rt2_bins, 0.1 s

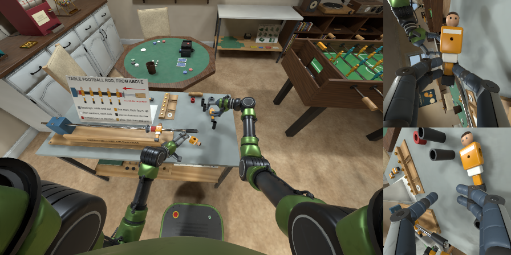R 709 -77 874, 23 59 -77, -20 -75 -63, 33, tips 0 -25 145, 12 24 146, -12 25 147. L 487 67 896, 76 -60 -24, -4 33 -94, 15, tips 0 18 145, 12 -16 146, -12 -14 146. Base. Camera 106 7 1543, 57 3 -82, 6 -100 0

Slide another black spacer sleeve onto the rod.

0 128 128 128 128 128 128 190 128 128 128 128 128 128 128 128 128 128 128 128 128 128 128 254 128 128 128 128 128 128 128 128 128 128 138 128
